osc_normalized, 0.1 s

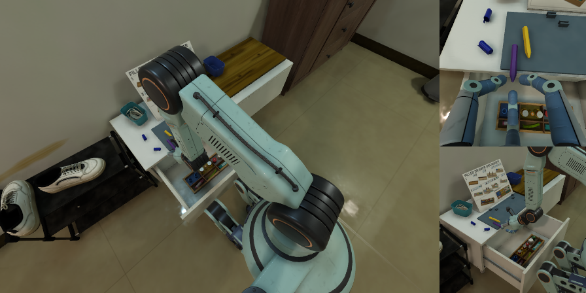R 493 65 279, 70 2 -72, -31 -89 -33, 26, tips 0 -21 147, 18 10 146, -18 11 147. Base. Camera 71 167 1048, 34 -32 -89, -68 -73 0

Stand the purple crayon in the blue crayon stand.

[0.010, -0.003, -0.017, 0.014, -0.090, -0.023, 0.63, 0.000, 0.000, 0.000, 0.000, 0.000, 0.000, 0.000, 0.000, 0.000, 0.000, 0.000, 0.000]
